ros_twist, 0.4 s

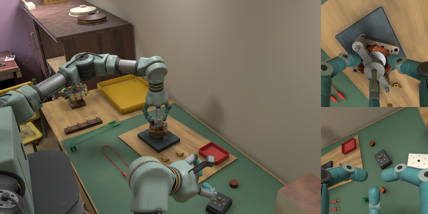R 519 -270 228, 71 34 -62, -33 -61 -72, 24, tips 0 -20 133, 17 10 132, -17 10 132. L 609 223 104, 0 0 -100, 97 25 0, 47, tips 0 32 147, 28 -16 146, -27 -16 147. Base. Camera 201 -777 804, 34 79 -51, 91 -41 -4

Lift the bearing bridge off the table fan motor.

right_twist: {linear: {x: 0.000, y: 0.000, z: 0.000}, angular: {x: 0.00, y: 0.00, z: 0.00}}
right_gripper: {position: 0.024}
right_thumb: {thumb_x: 0.000, thumb_y: 0.000, thumb_z: 0.000}
right_index: {index_x: 0.000, index_y: 0.000, index_z: 0.000}
right_middle: {middle_x: 0.000, middle_y: 0.000, middle_z: 0.000}
left_twist: {linear: {x: 0.000, y: 0.000, z: 0.000}, angular: {x: 0.00, y: 0.00, z: 0.00}}
left_gripper: {position: 0.031}
left_thumb: {thumb_x: 0.000, thumb_y: -0.016, thumb_z: 0.000}
left_index: {index_x: -0.012, index_y: 0.006, index_z: 0.000}
left_middle: {middle_x: 0.015, middle_y: 0.009, middle_z: 0.000}
cmd_vel: {linear: {x: 0.000, y: 0.000}, angular: {z: 0.000}}
